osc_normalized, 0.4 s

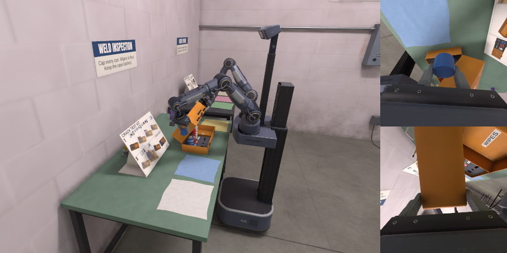R 467 -70 228, 20 94 -29, -82 1 -57, 95. L 473 431 225, -16 -39 -90, 95 -32 -3, 43. Base. Camera 148 1643 804, 21 -89 -40, -97 -24 2

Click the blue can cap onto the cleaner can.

[0.205, -0.003, 0.047, 0.005, 0.298, 0.006, -0.67, 0.000, 0.000, 0.000, 0.000, 0.000, 0.000, 0.24, 0.000, 0.000, 0.000]
